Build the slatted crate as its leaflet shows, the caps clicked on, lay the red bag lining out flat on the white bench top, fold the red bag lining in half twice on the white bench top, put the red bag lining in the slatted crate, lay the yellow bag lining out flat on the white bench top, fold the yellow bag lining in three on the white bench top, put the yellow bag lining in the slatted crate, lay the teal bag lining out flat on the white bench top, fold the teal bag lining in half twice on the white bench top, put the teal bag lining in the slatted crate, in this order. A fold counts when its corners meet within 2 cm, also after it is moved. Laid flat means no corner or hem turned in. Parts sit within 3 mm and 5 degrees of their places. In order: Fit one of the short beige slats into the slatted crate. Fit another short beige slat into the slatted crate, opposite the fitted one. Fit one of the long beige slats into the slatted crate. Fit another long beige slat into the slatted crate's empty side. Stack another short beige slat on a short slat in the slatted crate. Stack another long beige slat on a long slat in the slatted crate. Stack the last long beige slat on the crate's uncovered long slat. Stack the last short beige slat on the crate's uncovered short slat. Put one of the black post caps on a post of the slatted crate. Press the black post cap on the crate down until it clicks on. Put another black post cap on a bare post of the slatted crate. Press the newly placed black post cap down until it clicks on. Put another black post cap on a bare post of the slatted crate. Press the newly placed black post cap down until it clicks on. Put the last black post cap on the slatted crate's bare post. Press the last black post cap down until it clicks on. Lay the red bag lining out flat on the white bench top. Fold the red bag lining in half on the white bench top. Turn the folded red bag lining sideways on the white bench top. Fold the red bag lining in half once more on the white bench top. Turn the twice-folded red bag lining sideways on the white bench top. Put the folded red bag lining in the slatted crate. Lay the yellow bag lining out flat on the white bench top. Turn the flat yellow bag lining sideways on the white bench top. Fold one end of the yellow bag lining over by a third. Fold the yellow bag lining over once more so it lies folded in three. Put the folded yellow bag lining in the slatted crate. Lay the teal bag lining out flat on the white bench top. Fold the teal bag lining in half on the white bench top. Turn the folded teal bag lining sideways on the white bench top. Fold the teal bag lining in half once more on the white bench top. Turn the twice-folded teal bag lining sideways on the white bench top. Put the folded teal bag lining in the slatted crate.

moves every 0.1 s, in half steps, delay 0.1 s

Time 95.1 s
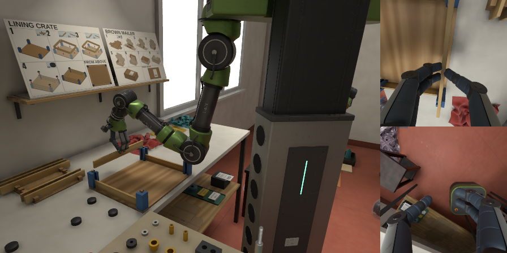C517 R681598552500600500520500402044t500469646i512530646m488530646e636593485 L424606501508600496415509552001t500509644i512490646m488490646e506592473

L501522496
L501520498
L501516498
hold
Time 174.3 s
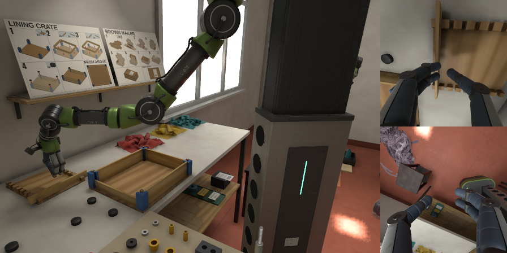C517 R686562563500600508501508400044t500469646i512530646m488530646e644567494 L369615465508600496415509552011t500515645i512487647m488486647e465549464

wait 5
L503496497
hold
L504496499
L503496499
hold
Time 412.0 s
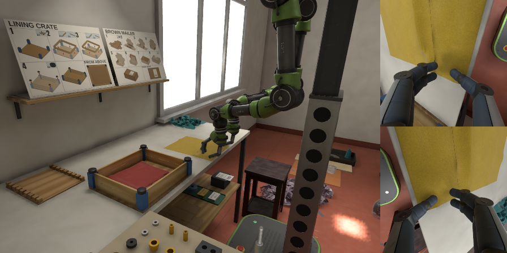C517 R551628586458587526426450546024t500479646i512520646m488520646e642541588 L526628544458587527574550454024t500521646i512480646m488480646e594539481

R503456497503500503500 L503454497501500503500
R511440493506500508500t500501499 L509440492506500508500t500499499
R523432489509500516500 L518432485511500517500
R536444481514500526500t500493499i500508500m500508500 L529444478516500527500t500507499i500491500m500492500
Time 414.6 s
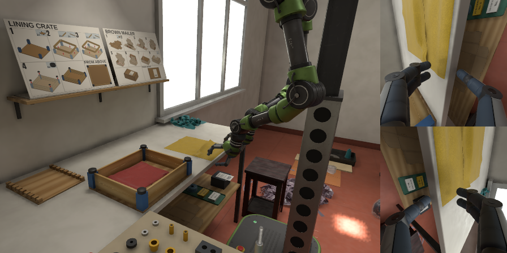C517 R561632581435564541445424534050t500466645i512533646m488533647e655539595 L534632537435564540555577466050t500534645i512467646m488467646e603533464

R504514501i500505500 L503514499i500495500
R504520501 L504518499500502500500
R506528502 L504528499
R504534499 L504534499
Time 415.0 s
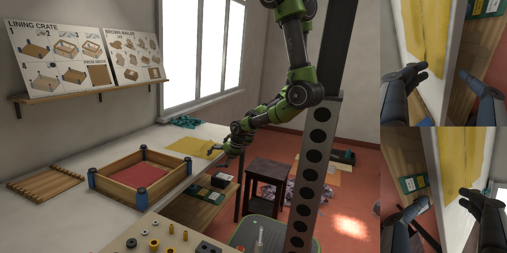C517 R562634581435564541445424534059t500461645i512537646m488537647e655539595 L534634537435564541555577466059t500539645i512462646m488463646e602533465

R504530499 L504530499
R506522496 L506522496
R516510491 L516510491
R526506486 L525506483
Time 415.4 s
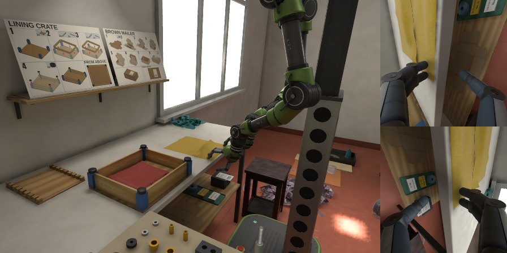C517 R562638581435564541445423534060t500461645i512538646m488538647e653540594 L535638537435564541554577466060t500539645i512462646m488462646e601534467

R529502484 L530502481
R527500484t500504500i500495500m500495500 L527500482t500496500i500505500m500505500
R518498491t500512500i500488500m500488500 L519498487t500488500i500512500m500512500
R508496496t500512500i500488500 L508496494
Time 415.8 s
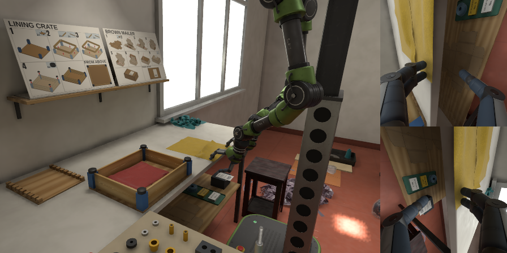C517 R566639578435564541446423534062t500462645i512540646m488540647e653539596 L538639535435564541554577466062t500539645i512460646m488460647e600533463

R502496501t500512500i500488500m500488500 L501496498t500488500i500512500m500512500
R501496503t500512500i500501500m500501500 L498496499t500488500i500498500m500498500
R501496504t500504500i500498500m500498500 L498496499t500488500
R499496504t500504499i500494499m500494499 L497496501t500498499i500505499m500505499
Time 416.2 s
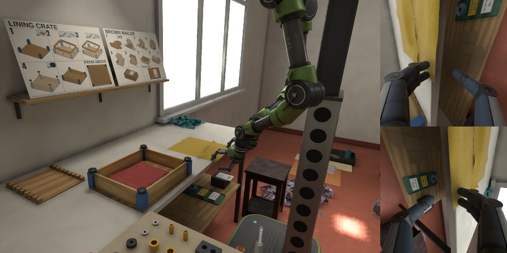C517 R566638578435564541446423534042t500476646i512535647m488535647e654539597 L539638535435564541554577466042t500525645i512465647m488465647e601533462

R497494503t500503500i500496500m500496500 L495494503t500498500i500504500m500504500
R497492503t500505500i500489500m500489500 L497492503t500498500i500512500m500512500
R497492503i500488500m500488500 L497492503i500512500m500512500
R497492503t500503500i500487499m500487499 L497492503i500512500m500512500
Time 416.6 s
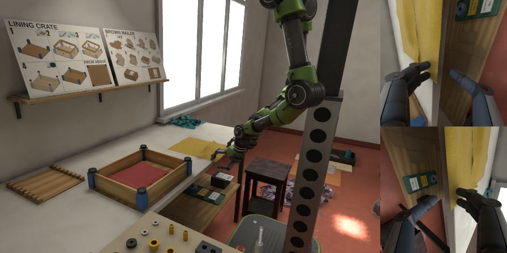C517 R566637578435564541445423534032t500482645i512530647m488530647e655539597 L538637535435564541554577466032t500518645i512469647m488469647e601533462

R497494503i500486499m500486499 L497494501i500513499m500513499
R497496503t500506498i500494498m500494498 L497496501t500497499i500503499m500503499
R497496503t500501500i500497499m500497499 L497496501t500491497i500507498m500507498
R497496503t500507498i500494498m500493498 L497496501t500497499i500504499m500504499
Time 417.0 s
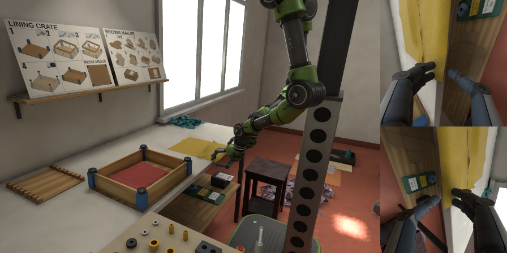C517 R565635579435564541446423534021t500484645i512522647m488523647e655539597 L538635536435564541554577466023t500516645i512477647m488476647e602533462

R497494503t500498501i500496500m500496500 L496494501t500494498i500508498m500509498
R497492503t500502501i500495500m500495500 L497494501t500491496i500512497m500512497
R497492503t500502501i500496500m500495500 L497492501t500490495m500512496
R497492501i500495500m500495500 L497492501t500491496i500510497m500510497
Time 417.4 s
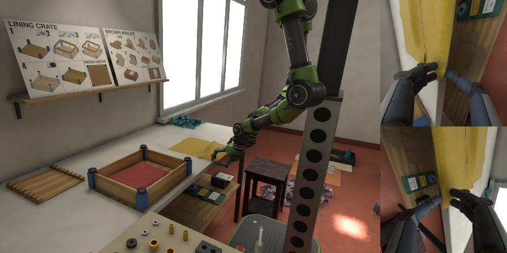C517 R565635579435564541445424534016t500486645i512519647m488519647e656539597 L537635536435564541554577466010t500509643i512482646m488482646e602533463

R497492501t500505500i500495500m500495500 L497492501t500495499m500508498
R497492501t500505500i500495500m500494500 Li500506498
R497494501t500505500i500495500m500495500 L500494500t500496499i500506498
Rt500505500i500495500m500495500 L500496500t500495498i500506498m500507498
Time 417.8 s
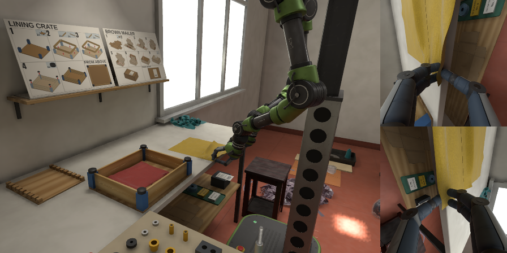C517 R564633579435564541445424534005t500492646i512514647m488513647e656539597 L537633536435564541555577466000t500503641i512488644m488488644e603532462

R500498500t500505500i500495500m500494500 Li500506498
R500498500t500505500i500495500m500494500 Lt500495498
Rt500500499i500494500m500494500 Li500506499
Rt500500499i500493499m500492499
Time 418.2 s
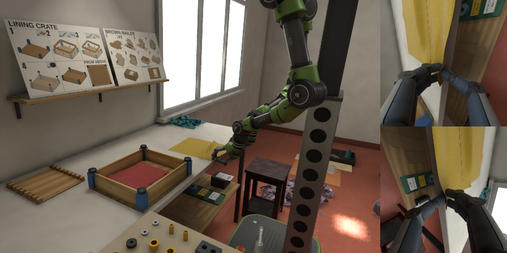C517 R564633579435564541445424534000t500494647i512510647m488510648e656539597 L537633536435564541555577466000t500503641i512489644m488488644e603532462

Ri500492499m500491499 Lt500494498m500507498
Ri500492498m500496498 Li500507498
Rt500505498i500495498m500494497
Rt500509496i500492496m500491496 Lt500493497m500507498
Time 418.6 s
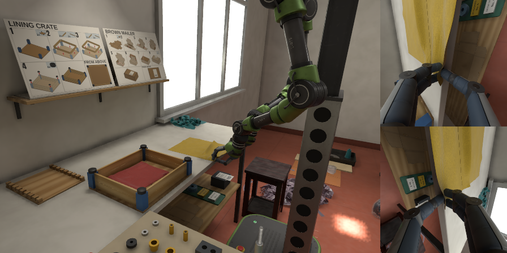C517 R564632579435564541446423534000t500492646i512507648m488508648e656539597 L537633536435564541554577466000t500503642i512489645m488489645e603532462

R502498501t500510496m500490496 L500496500i500508497m500508497
R504488499t500508497m500491497 L503486499
R507470498i500493497 L506468496
R512446496 L511446493
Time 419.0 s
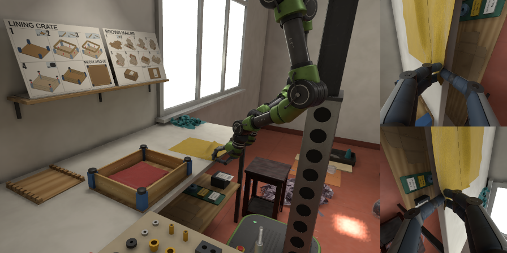C517 R564631579435564541445423534000t500494646i512507648m488506648e657539597 L537632536435564541555577466000t500502642i512490645m488489645e603532461

R515422492t500508497i500492497 L513420492
R518398491t500509496m500492496 L514398490
R518382491t500510495i500491496m500491496 L514382490
R517370493i500490496m500490496 L514370490
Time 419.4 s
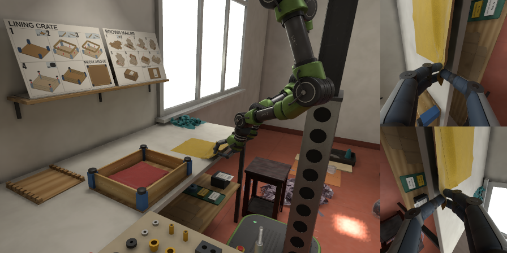C517 R566618578435565540445424534000t500494646i512507648m488506648e663537602 L539619535436565541555576466000t500502642i512490645m488489645e607527453

R515368492t500511494i500489495m500490495 L514368490
R515370492t500512494m500489495 L513368492
R513386494t500513494i500488495 L511386493
R510410497m500488495 L508410494
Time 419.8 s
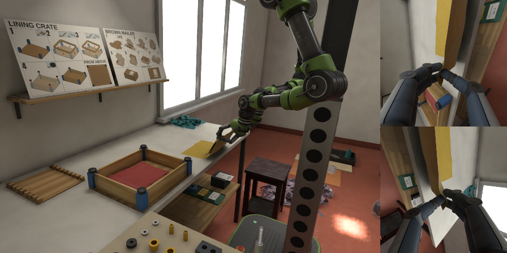C517 R569597576435565540445424534000t500494646i512507648m488505647e668535606 L541597533436565541555576466000t500502642i512490645m488489645e609521445

R505442497t500514493i500487494m500488494 L506442496
R502470501t500515493m500487494 Lt500493496
Rt500516492i500486493m500486493
hold
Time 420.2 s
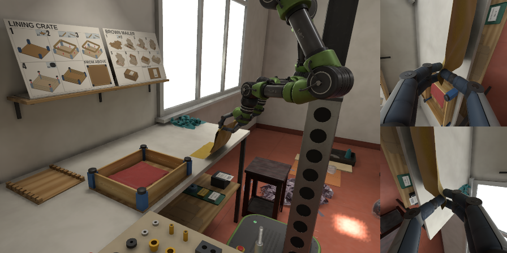C517 R570588576435565540445424534000t500494646i512507648m488505647e668534607 L542588532435564541555576466000t500502642i512490645m488489645e609519442

Lt500493497
R502500501
hold
hold
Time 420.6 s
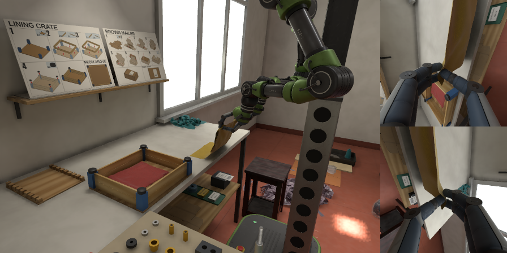C517 R570587576435564541445424534000t500494646i512507647m488505647e668534607 L542588533435564541555577466000t500502642i512490645m488489645e609519442

Lm500508497
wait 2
R499512502499500497500 L498510499498500499500
R497524503497500495500 L496524501497500497500
R494548506494500492500 L492546504492498491500i500508497
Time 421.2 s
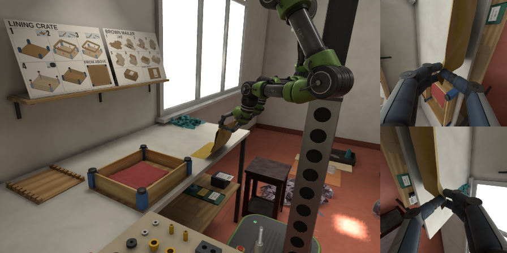C517 R570588576435565540445424534000t500494646i512507647m488505647e668534607 L542588533435564541555577466000t500502642i512490645m488490645e609519442

R491566508492500487500 L489566507492498487500
R486576510491500484500 L486576510489500483500
R481574513489500482500 L482574511489500482500t500492496
R470560521486500478500 L468560519486500478500
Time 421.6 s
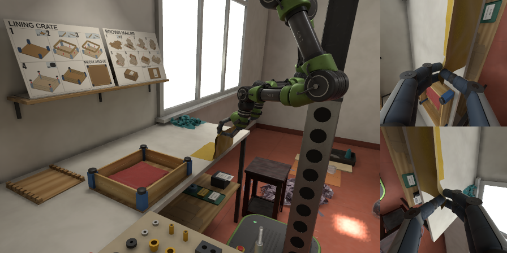C517 R568598577440571538440429537000t500494646i512507647m488505647e666536601 L541598534440571537560571462000t500502642i512490645m488490645e610525452

R456542529485500476500 L455542527485500476500
R440526539482500473500 L441528537482500471500
R433516543481500470500 L433518543481500468500
R438510538483500475500 L437510538484500473500
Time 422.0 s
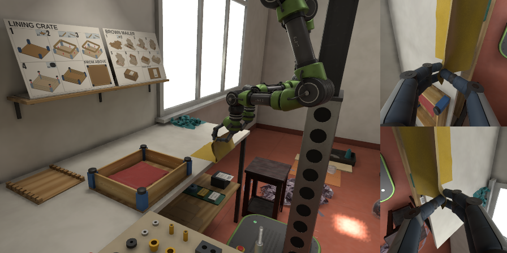C517 R563605581449580532432440542000t500494645i512507647m488505647e661538594 L535605537448580532567561458000t500502642i512490645m488490645e608531464

R454506531487500481500 L450506529488500479500
R475504519493500489500 L471502516
hold
hold
